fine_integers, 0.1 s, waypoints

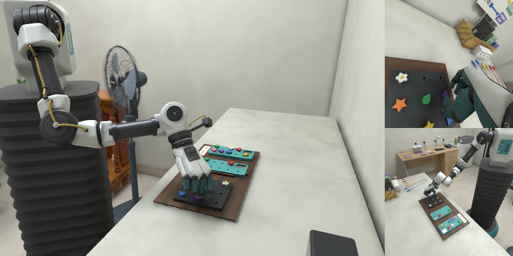R 419 -531 35, 0 0 -100, 30 -95 0, 12, tips 18 28 107, 17 66 108, 7 43 74, -10 40 66, -21 39 59. Base. Camera 244 -1144 452, 23 91 -33, 97 -25 0
41856,-53095,3502,-31025,-4831,-6,1174,1766,2787,10661,1735,6586,10784,663,4338,7381,-974,4022,6588,-2124,3910,5923,0,0,0

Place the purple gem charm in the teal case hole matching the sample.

41753,-53049,1736,-31023,-4826,-5,1120,1764,2795,10659,1721,6586,10786,662,4343,7397,-979,4118,6597,-2099,3905,5928,8,-12,0
